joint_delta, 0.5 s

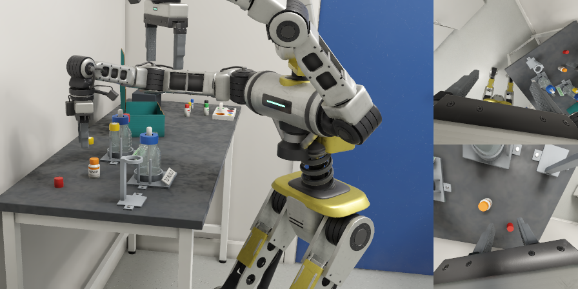R joints 85 55 -71 79 -95 104 38, 502 -360 131, -1 1 -100, 25 97 1, 48. L joints 142 -8 -136 35 -22 111 -148, 467 34 415, 0 0 -100, 0 -100 0, 110. Torso joints 349. Base. Camera 1062 1106 592, -55 -79 -28, -83 56 5

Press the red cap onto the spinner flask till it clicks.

R463381460254445391042500 B500500500
